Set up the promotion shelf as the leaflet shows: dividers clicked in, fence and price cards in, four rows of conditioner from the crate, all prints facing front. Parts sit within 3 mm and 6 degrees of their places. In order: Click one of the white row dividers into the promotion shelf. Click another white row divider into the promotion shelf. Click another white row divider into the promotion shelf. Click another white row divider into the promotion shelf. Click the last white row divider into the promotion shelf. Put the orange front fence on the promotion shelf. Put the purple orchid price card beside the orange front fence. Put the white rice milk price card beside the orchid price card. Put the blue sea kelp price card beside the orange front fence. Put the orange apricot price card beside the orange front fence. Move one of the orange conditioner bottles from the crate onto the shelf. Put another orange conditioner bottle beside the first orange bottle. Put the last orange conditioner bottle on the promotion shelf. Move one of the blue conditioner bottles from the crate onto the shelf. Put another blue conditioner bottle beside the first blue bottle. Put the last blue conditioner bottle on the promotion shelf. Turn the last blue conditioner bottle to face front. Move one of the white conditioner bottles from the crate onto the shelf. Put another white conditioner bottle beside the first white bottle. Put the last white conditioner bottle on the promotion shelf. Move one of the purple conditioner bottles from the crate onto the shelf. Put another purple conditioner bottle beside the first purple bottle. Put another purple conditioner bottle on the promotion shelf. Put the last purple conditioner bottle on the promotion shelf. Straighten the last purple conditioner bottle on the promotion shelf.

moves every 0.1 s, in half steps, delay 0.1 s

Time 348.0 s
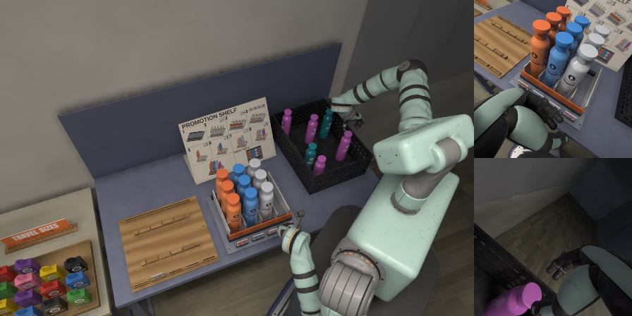C552 R623785515500600500595500530042t513512604i520566605m505567606e643686484 L548779392560561552579445473013t513473604i520448606m506448605e560774298

R499498497
R499506497
R499514497
R499524497
R499530497
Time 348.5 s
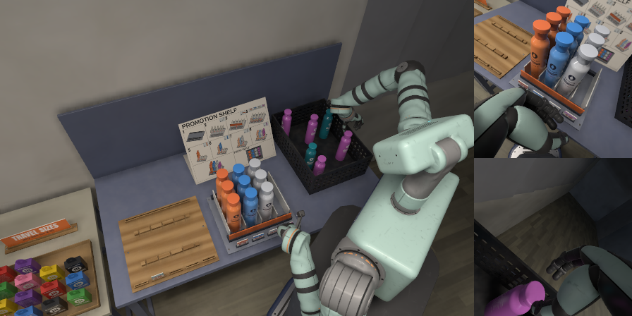C552 R623788515500600499595500530042t513512604i520566605m505567606e642687484 L548779392560561552579445473013t513473604i520448606m506448605e560774298

R499530497
R501524498
R501510496
hold
hold
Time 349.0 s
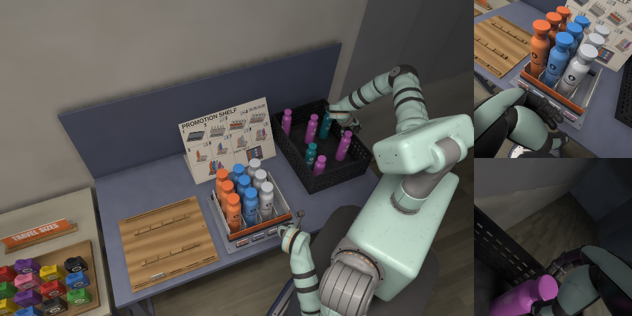C552 R623795515500600499595500530042t513512604i520566605m505567606e638692485 L548779392560561552579445473013t513473604i520448606m506448605e560774298

hold
hold
hold
R497496497
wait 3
Rt500506500i500495500m500495500
hold
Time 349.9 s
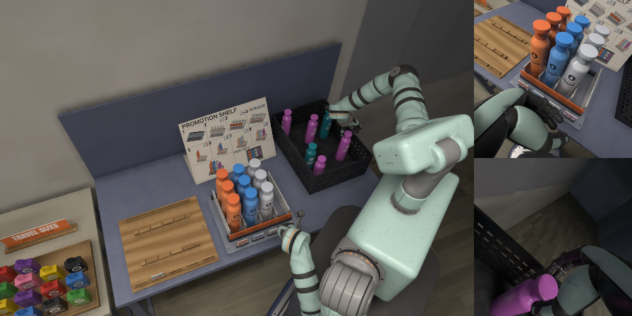C552 R622794515500600500595500530042t513512604i520566605m505567606e638692485 L548779392560561552579445473013t513473604i520448606m506448605e560774298

Rt500506500i500495500m500494500
Rt500505500i500495500m500494500
Rt500504500i500495500m500494500
Rt500499500i500497500m500500499
Rt500509498i499497499m500496498
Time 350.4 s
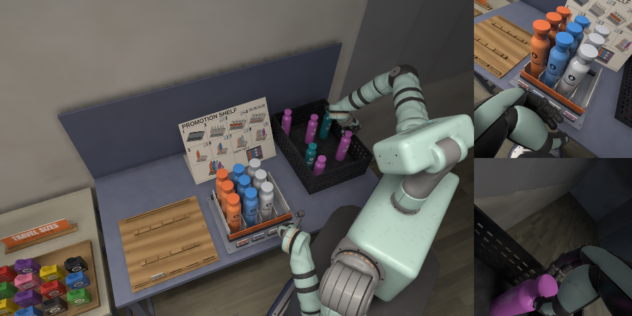C552 R622794515500600500595500530030t513517605i521560606m505560606e638692485 L548779392560561552579445473013t513473604i520448606m506448605e560774298

Rt501519495i499493498m500492497
Rt502526492i498489497m499488496
hold
R499490497i498488497m499487496
R499478497
R497454495502502501500
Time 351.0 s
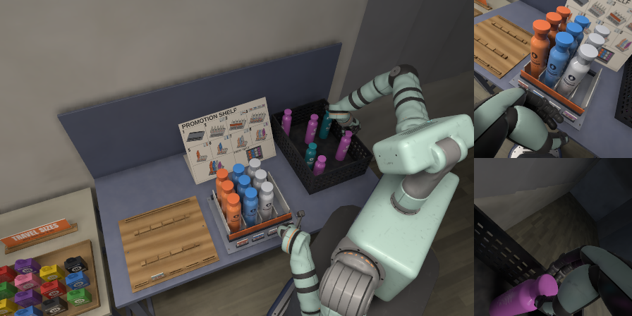C552 R622794515500600500595500530027t513520604i520559605m505560605e638692485 L548779392560561552579445473013t513473604i520448606m506448605e560774298

R490428493
R473404485500504500500
R452388474498506499500
R428382462
R408384453500504500500
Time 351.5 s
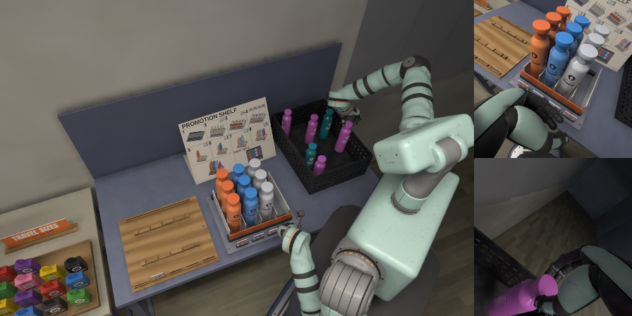C552 R616773512500600500596500527027t513519604i520559605m504559605e644681483 L549779392560561552579445473013t513473604i520448606m506448605e560774298

R395394449500506500500
R389412447498506499500
R387436447498506499500e408470500
R388462445499506497500e400482497
R389480445498506499500
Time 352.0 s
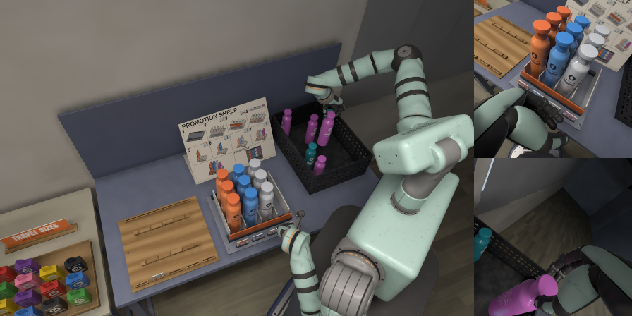C552 R588748499499600500597500523027t513519604i520559605m504559605e629670482 L548779392560561552579445473013t513473604i520448606m506448605e560774298

R389494445500506500500
R391508446500506500500
R392522444499504502500
R392542444499504502500
R391562446499506502500
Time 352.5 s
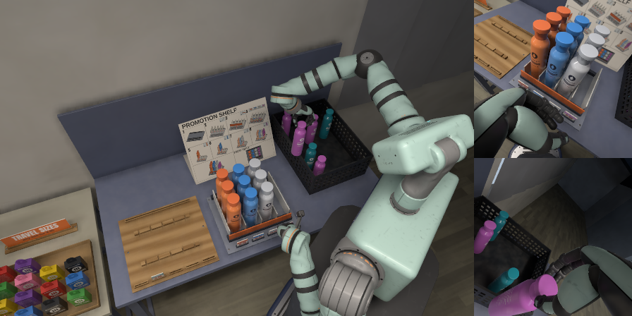C552 R561748486501600500598499518027t513519604i520559605m504559605e599674478 L548779392560561552579445473013t513473604i520448606m506448605e560774299

R399574448501506503500
R412576455501504503500
R434566464501504503500
R459548476
R481528488501502504500
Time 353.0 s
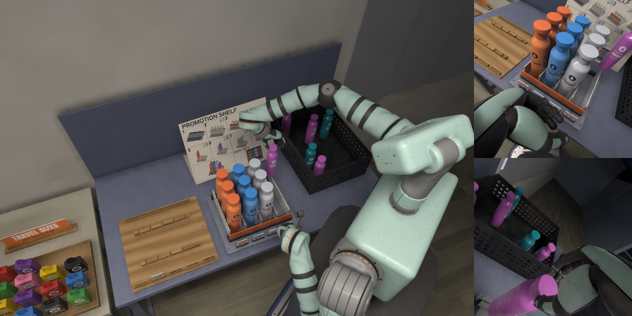C552 R533767473502600500599499513027t513519604i520559605m504559605e573693464 L548779392560561552579445473013t513473604i520448606m506448605e560774298

R495510496t501524492
R502500501
hold
hold
hold
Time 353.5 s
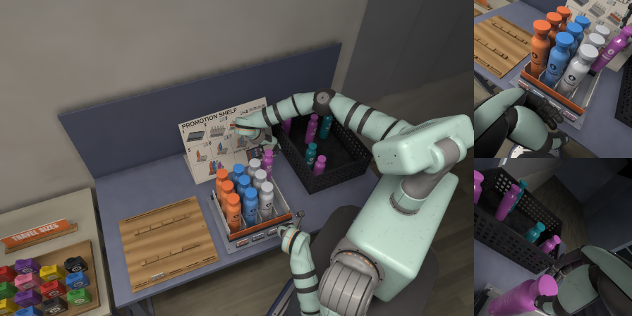C552 R529773471500600500599500511027t512520604i520559605m504559605e571697462 L548779391560561552579445473013t513473604i520448606m506448605e560774298

hold
hold
R505496497
hold
hold
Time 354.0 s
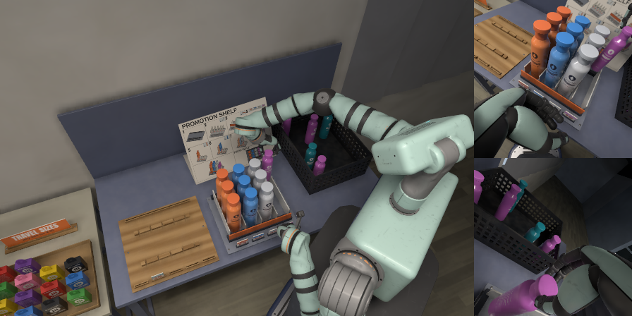C552 R529773471500600500599500512027t512520604i520559605m504559605e571697462 L548779391560561552579445473013t513473604i520448606m506448605e560774298

hold
R501498498500498500500
R501504498500494500500
R503516499500492500500
R503528499500490500500
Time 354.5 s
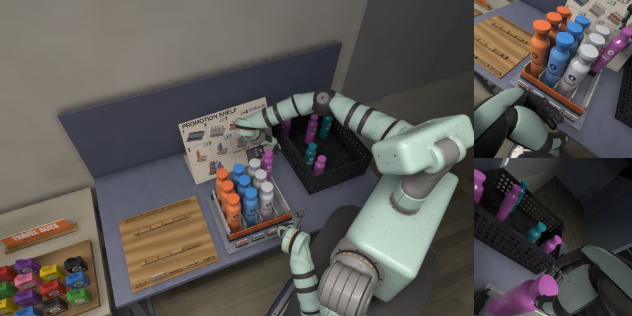C552 R529774471500600500599500514027t512520604i520559605m504559605e571698462 L548779392560561552579445473013t513473604i520448606m506448605e560774298

R501540498500492500500
R501550498500496500500
R503548499
R503542499
R503532499
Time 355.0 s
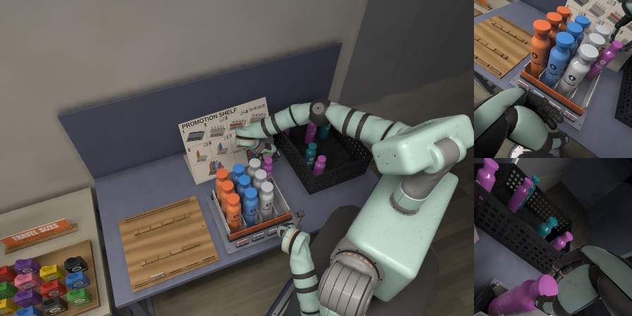C552 R529787471500600499598500519027t512520604i520559605m504559605e569707459 L548779392560561552579445473013t513473604i520448606m506448605e560774298

R501520496
R503510499
R503504499
hold
hold
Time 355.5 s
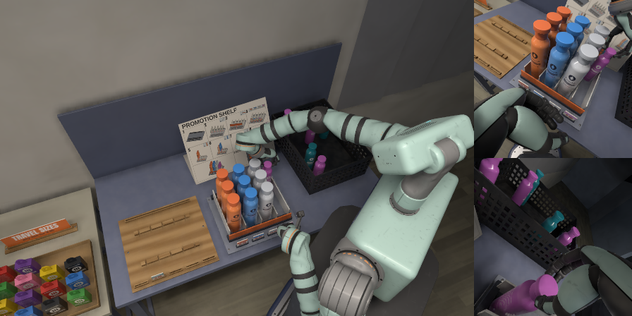C552 R529793471500600500598500519027t512520604i520559605m504559605e568712456 L548779391560561552579445473013t513473604i520448606m506448605e560774298

hold
Rt500518495i499491498m501491497
R503500499t500506499i500497499m500497499
Rt500499500i500501500m500501500
R503500499t500499500i500502500
Rt500499500i500502500m500502500
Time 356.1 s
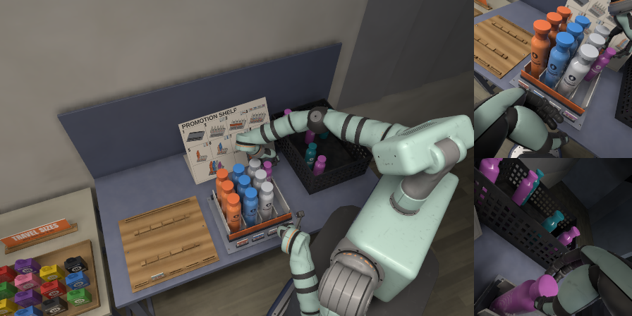C552 R529793471500600500598500519029t512518604i520559605m505560605e568712456 L548779391560561552579445473013t513473604i520448606m506448605e560774298

Rt500499500i500503500m500503500
Rt500495500i500505500m500506500
Rt501493500i500506500m500506500
Rt501495500i500504500m501504500
Rt501498500
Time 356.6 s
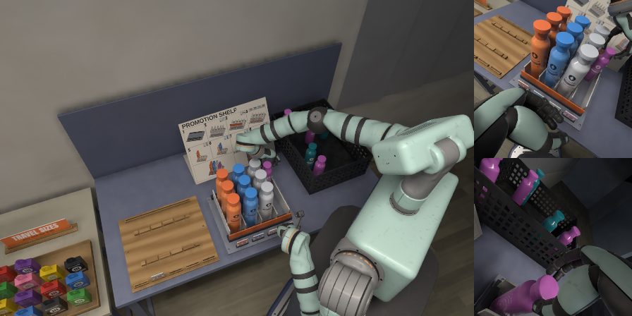C552 R529793471500600500598500519039t512513604i520565605m505566606e568712456 L548779391560561552579445473013t513473604i520448606m506448605e560774298

R503494499
R503484499t500501500
R501470498
R500446500
R504424501
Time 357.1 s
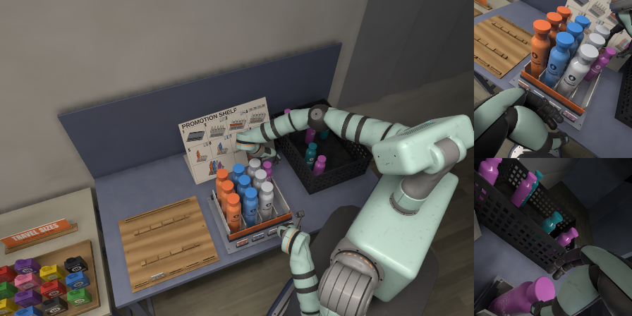C552 R529790471500600500598500519043t513512604i520567605m505567606e568710457 L548779391560561552579445473013t513473604i520448606m506448605e560774298

R510422507
R519430519
R534452536500498500500e536466537
R548474553
R561490572499498497500
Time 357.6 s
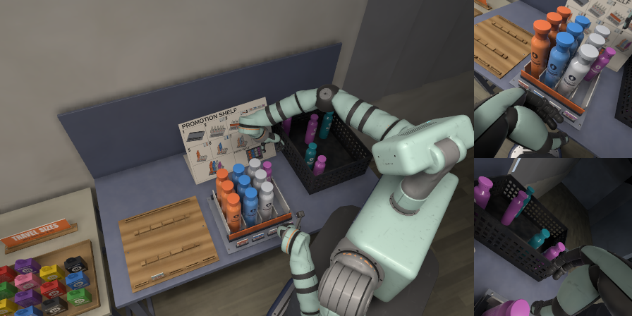C552 R533772475499600500598501520042t513512604i520567605m505567606e575695466 L548779391560560552579445472013t513473604i520448606m506448605e560774298

R572498584501496498500
R579498588500494500500
R581496589500492500500
R579496588500492500500
R579496588501492498500
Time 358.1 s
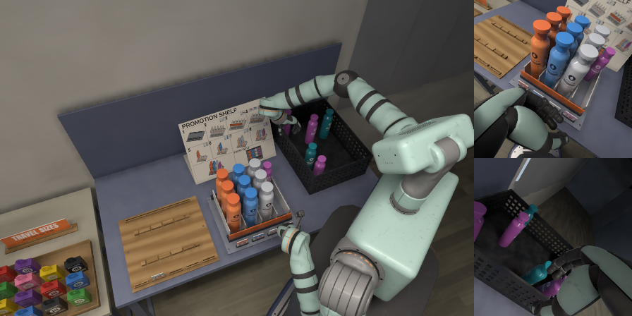C552 R550772496500600500597500524042t513512604i520567605m505567606e591691477 L548779392560561552579445473013t513473604i520448606m506448605e560774298

R578496590503492499500
R576496590502492501500
R577496588502492501500
R575496585502492501500
R568500577501492498500
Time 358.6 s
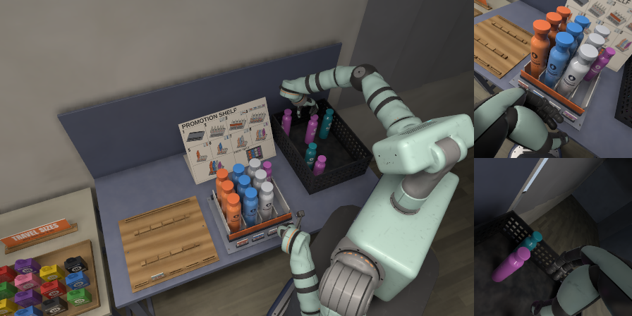C552 R574772525500600500595500532042t513512604i520567605m505567606e606690483 L548779392560561552579445473013t513473604i520448606m506448605e560774298

R556506562503492499500
R538528544502492501500
R523546526502494501500
R511550512502496501500
R502546501
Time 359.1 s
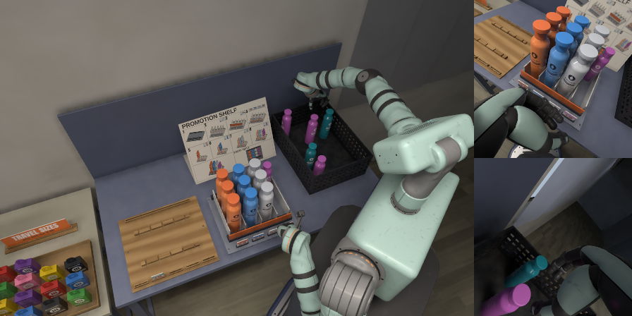C552 R588778541500600499592500538042t513512604i520567605m506567606e610697485 L548779392560561552579445473013t513473604i520448606m506448605e560774298

R499526496
R499506496
hold
hold
hold
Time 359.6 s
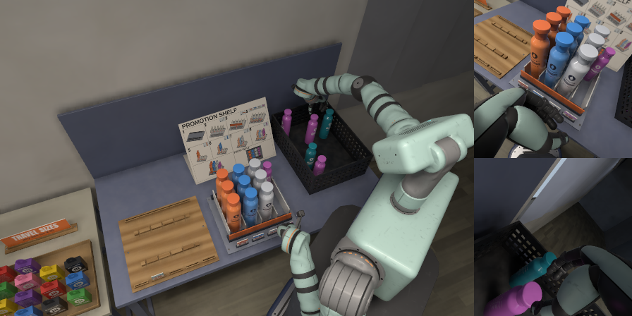C552 R588785542500600500592500539042t513512604i520567605m506567606e609703484 L548779392560561552579445473013t513473604i520448606m506448605e560774298

hold
R499496497
R497494497
hold
hold
hold
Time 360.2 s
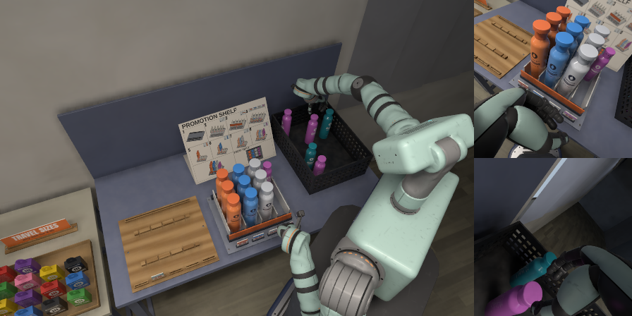C552 R588785541500600500592500539042t513512604i520567605m505567606e609703484 L548779392560561552579445473013t513473604i520448606m506448605e560774298

R499504497
R499514497
R499524496
R501532496
R501530498
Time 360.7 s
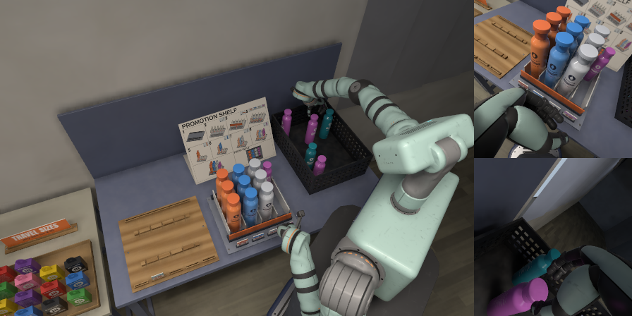C552 R587790541500600499592500539042t513512604i520567605m506567606e607706483 L548779392560561552579445473013t513473604i520448606m506448605e560774298

R501522498
R501510496
hold
hold
hold
R499496497t500505500i500495500m500495500
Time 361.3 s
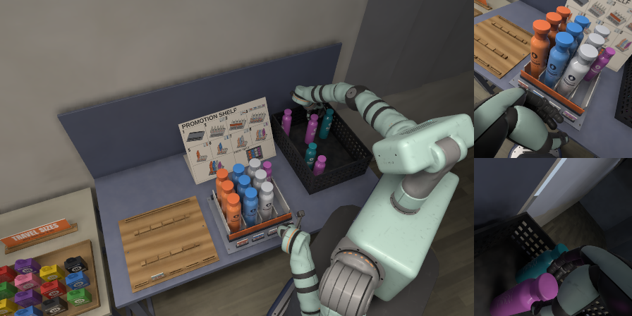C552 R588794541500600500592500539042t513512604i520567605m505567606e605711482 L548779392560561552579445473013t513473604i520448606m506448605e560774298

hold
Rt500505500i500495500m500495500
Rt500504500i500495500m500494500
Rt500504500i500495500m500494500
Rt500504500i500495500m500494500
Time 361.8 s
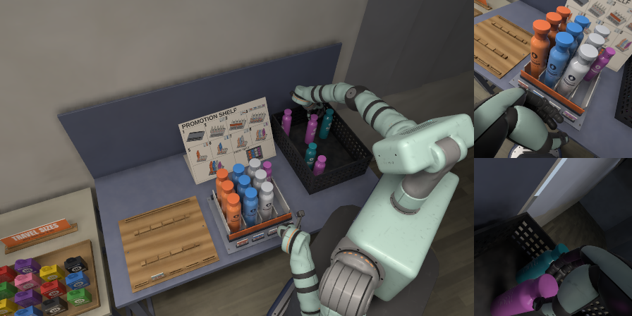C552 R587794541500600500592500539031t513517605i520561605m505561606e605712482 L548779392560561552579445473013t513473604i520448606m506448605e560774298

Rt500505499i500499500m500498499
Rt501515496i499495498m500495497
Rt502524493i499491498m499491496
Rt502524493i499489497m499489496
R498488493t502523493i499487497m499487496
R494476487
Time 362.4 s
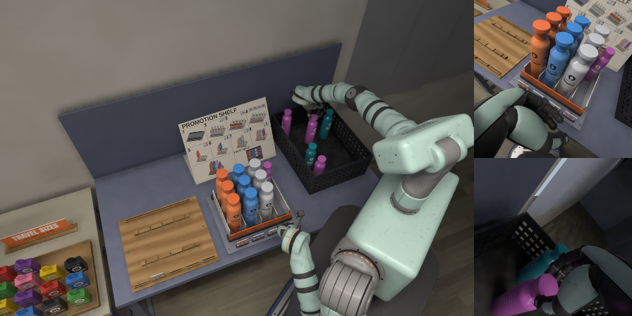C552 R587794541500600500592500539028t513519604i520560605m505560605e605712482 L548779392560561552579445473013t513473604i520448606m506448605e560774298

R485454474i498487497
R473426453t502524493i498488497
R458402430500502500500
R445386411500504500500
R438380400498506499500
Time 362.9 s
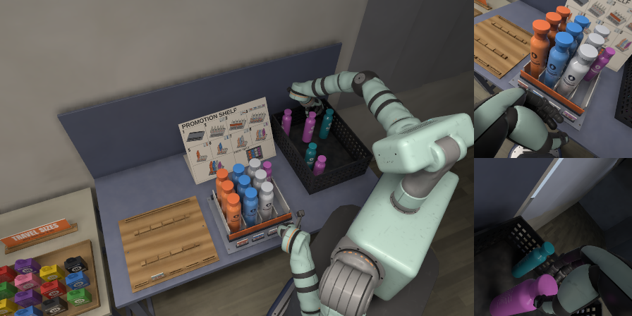C552 R581780532499600501592500539027t513519605i520559605m504559605e609695484 L548779392560561552579445473013t513473604i520448606m506448605e560774298

R435380397498508499500
R435384397496508499500e477432480
R433390396496508499500e468444477
R433410394499508497500e457452471
R433434394499508497500
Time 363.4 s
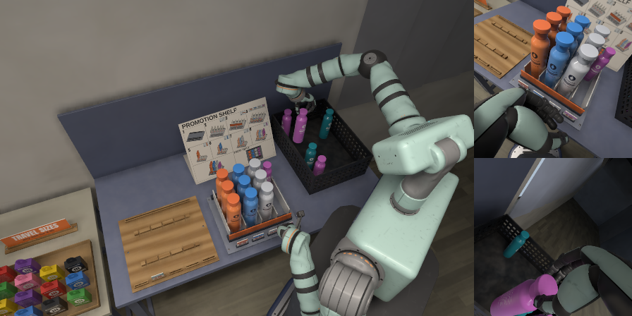C552 R563749504499600501594501534027t513519605i520559605m504559605e606673480 L548779392560561552579445473013t513473604i520448606m506448605e560774299

R433460394498508499500
R432480392498508499500
R435492395498508499500
R436496399498506499500t501524492
R445506411497508501500
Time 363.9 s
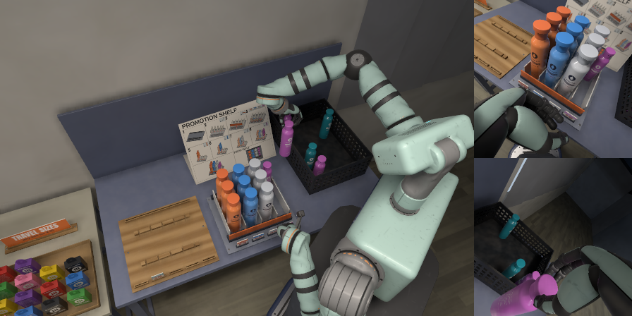C552 R545740476500600501596500527027t513519605i520559605m504559605e589669471 L548779392560561552579445473013t513473604i520448606m506448605e560774299

R458520428497508501500
R472536451498506499500
R486556472500508500500
R494574487499508502500
R499586496499506502500
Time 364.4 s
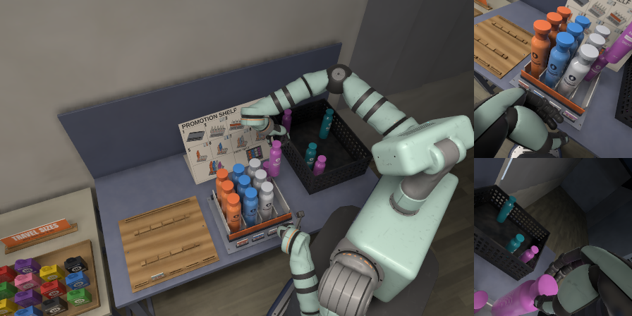C552 R534749459501600501598499520027t513519604i520559605m504559605e576678465 L548779391560561552579445473013t513473604i520448606m506448605e560774299

R503584499499506502500
R503572499499506502500
R503554499e497552501
R503534497e498532499
R503516497e498518499
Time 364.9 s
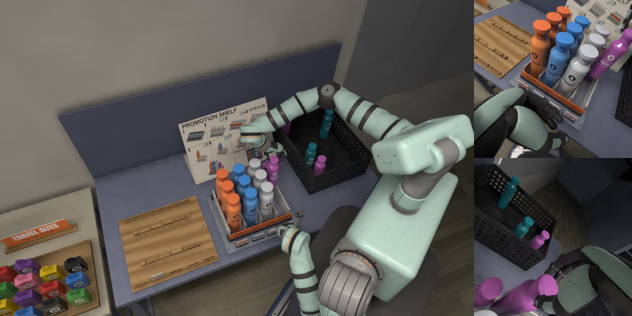C552 R534771459500600500599500515027t513519604i520559605m504559606e573694465 L548779392560561552579445473013t513473604i520448606m506448605e560774299

R503502497500502500500e500508500
Re498504499
hold
hold
hold
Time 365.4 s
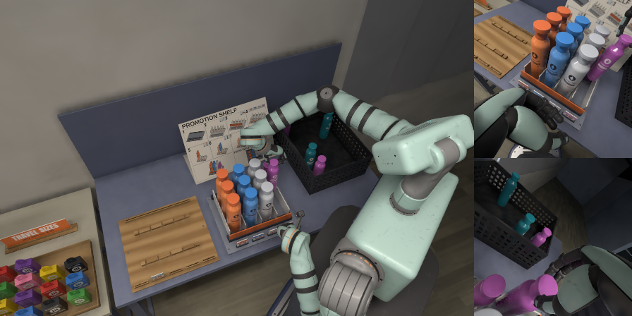C552 R534773459500600500599500514027t513519604i520559605m504559605e573696465 L548779391560561552579445473013t513473604i520448606m506448605e560774298

R503496499
R504496499
hold
hold
hold
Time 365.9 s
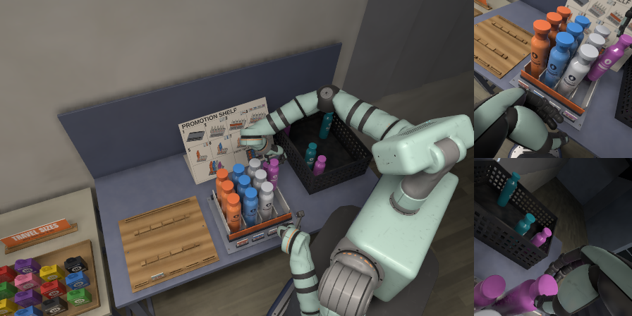C552 R534773459500600500599500514027t513519604i520559605m504559606e574697465 L548779391560561552579445473013t513473604i520448606m506448605e560774298

R500498500500498500500
R500502500
R501516503502498501500
R501530504
R499542504500498500500
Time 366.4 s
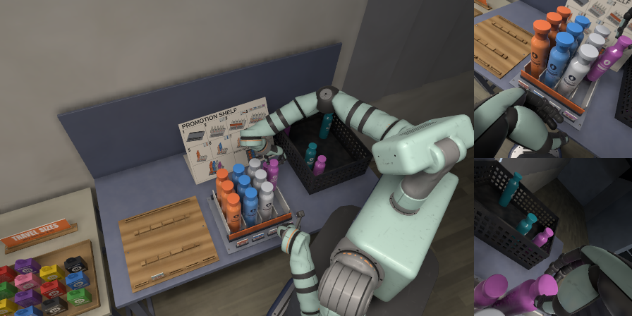C552 R534775460500600500599500515027t513519604i520559605m504559605e573698465 L548779391560561552579445473013t513473604i520448606m506448605e560774298

R499548502
R502550501
R502544501
R503532499
R503520497
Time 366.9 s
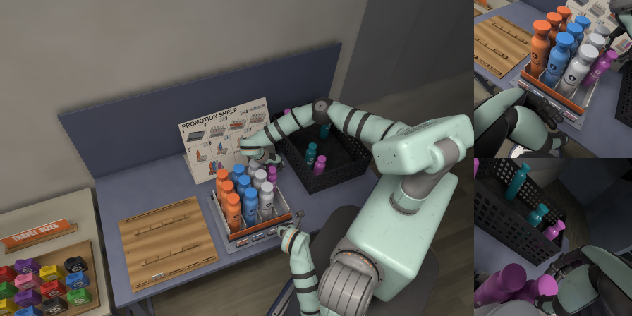C552 R533789461501600500599499516027t513519604i520559605m504559605e571708461 L548779392560561552579445473013t513473604i520448606m506448605e560774298

R503510499t501523492i498487496m501488495
R501504498
R501500498
hold
hold
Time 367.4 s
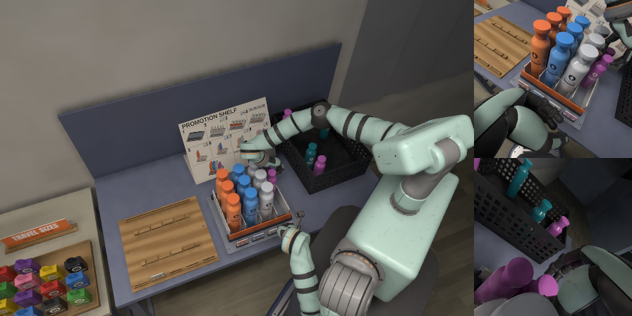C552 R533793460500600500599500516027t512519604i520558605m506559605e571711460 L548779391560561552579445473013t513473604i520448606m506448605e560774298

R502502501t500513497i499494498m500494498
Rt500501500i500500501m500500501
Rt500499500i500501500m500501500
Rt500499500i500502500m500501500
Rt500498500m500502500
R501498498t500498500i500503500m500502500
Rt500496500i500504500m500504500
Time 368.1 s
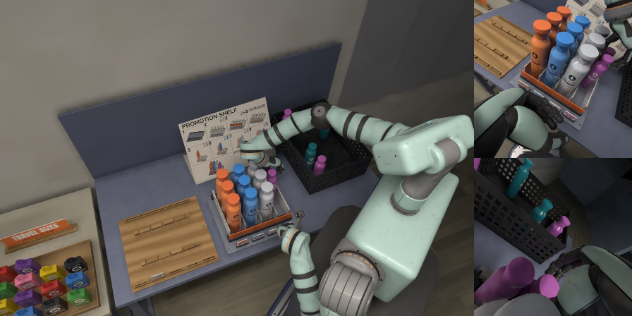C552 R533793461500600500599500516032t512516604i520560605m506561605e571711460 L548779391560561552579445473013t513473604i520448606m506448605e560774298

Ri500503500
Rt500498500i500501500m500502500
hold
R503496499m500499500
R503494499t501501500
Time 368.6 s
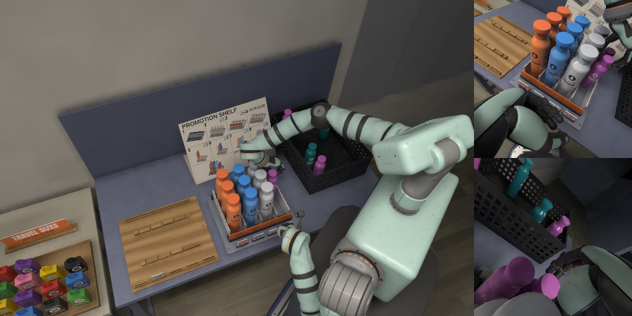C552 R533793460500600500599500516039t512513604i520563605m506565605e571711460 L548779391560561552579445473013t513473604i520448606m506448605e560774298

Ri500501500
R503494499
Rt500501500
hold
hold
R501486498t500498500i500503500m500503500
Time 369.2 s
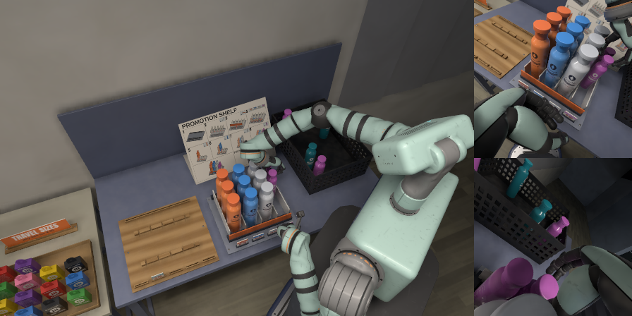C552 R533793460500600500599500516038t513513604i520564605m506564605e571710460 L548779391560561552579445473013t513473604i520448606m506448605e560774298

R502468501
R503444503
R503426509
R510424526
R516432547500498500500
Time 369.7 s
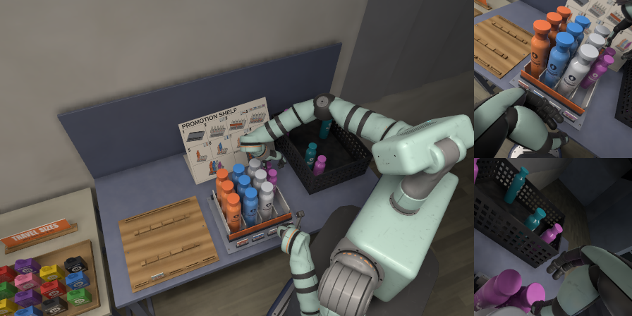C552 R534782462500600500599500516042t513512604i520567605m506567606e572702463 L548779391560561552579445473013t513473604i520448606m506448605e560774298

R521454572500494500500
R525476590500488500500
R529490604500474500500
R533496614500462500500
R533498614500450500500
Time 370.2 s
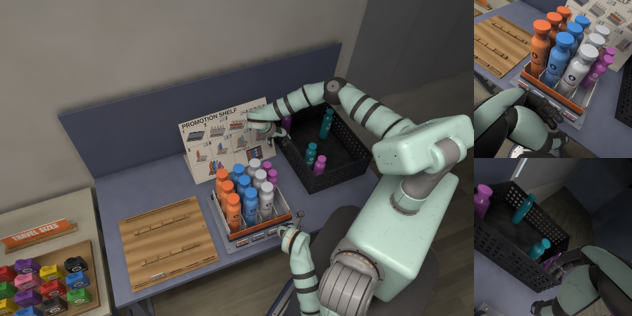C552 R539771483500600500596501527043t513512604i520567605m506567606e580692471 L548779391560561552579445473013t513473604i520448606m506448605e560774298

R533496614502438501500
R533496614502434501500
R535496614502432501500
R534496616504430501500e569506533
R532498615504430501500e570514529
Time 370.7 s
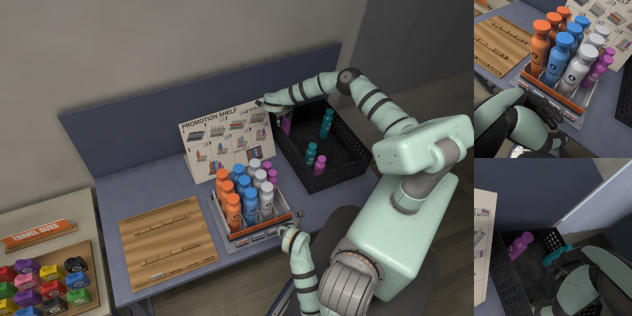C552 R548771516500600499566501575043t513512604i520567605m506567606e594689478 L548779391560561552579445473013t513473604i520448606m506448605e560774298

R531500611502430501500e562514522
R528506602501430503500
R522524583501430503500
R518544561501432503500
R513550538503434503500
